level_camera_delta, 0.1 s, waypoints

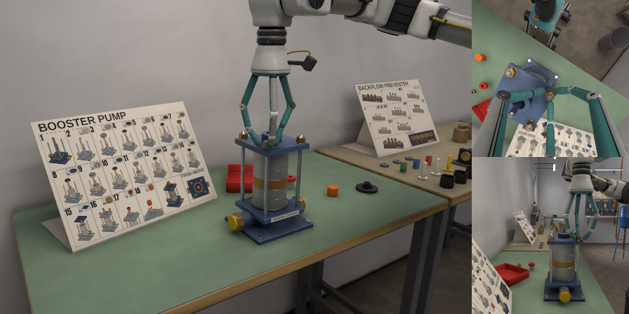R 71 225 805, 0 100 0, -82 0 -57, 26, tips 0 -19 199, 17 9 200, -17 10 199. Camera 458, 0 31 95, 100 -1 0

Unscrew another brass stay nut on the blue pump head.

R500500500500619500501t500499500i500501500m500500500
